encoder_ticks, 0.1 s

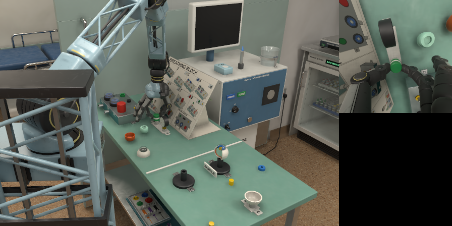R joints 43 52 23 97 -27 38 -108, 683 -295 53, -1 4 -100, -22 97 4, 21, tips 0 -23 174, 30 101 174, 0 22 177, -30 100 175. Torso joints 618. Base. Camera -779 -287 790, 89 -4 -45, -5 -100 0
2532,2638,2310,3154,1742,2480,816,21,0,-23,174,30,101,174,0,22,177,-30,100,175,618,0,0,2048

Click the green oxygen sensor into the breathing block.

2526,2615,2311,3150,1766,2503,850,7,0,10,157,30,99,175,0,-30,145,-30,99,175,618,0,0,2048
